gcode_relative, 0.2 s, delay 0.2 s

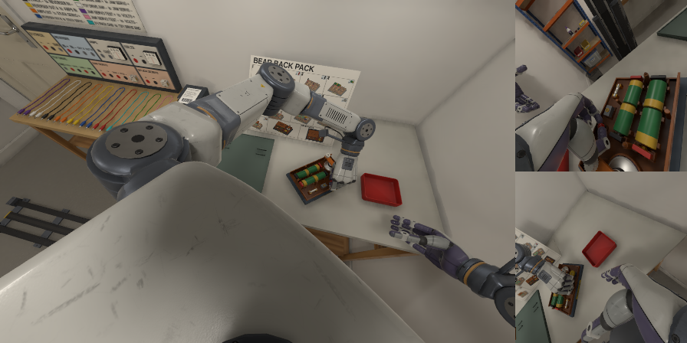R 442 -135 146, -18 89 -41, 79 -11 -60, 96, tips 15 -12 123, 21 106 124, 4 106 125, -13 107 122, -28 104 102. L 501 69 26, -1 -3 -100, 84 55 -3, 1, tips 18 -34 106, 18 -57 108, 6 -45 64, -10 -43 57, -22 -41 52. Base. Head 47 60. Camera 93 49 630, 33 36 -87, 74 -68 0

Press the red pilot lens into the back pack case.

T2 G91 G1 X0.2 Y0.2 Z-4.1 A0.0 B0.0 C0.0 S0.0
T2 M100 (thumb) 0.6 -2.2 -1.0
T2 M100 (index) 0.6 1.9 -1.5
T2 M100 (ring) 0.0 0.1 -1.0
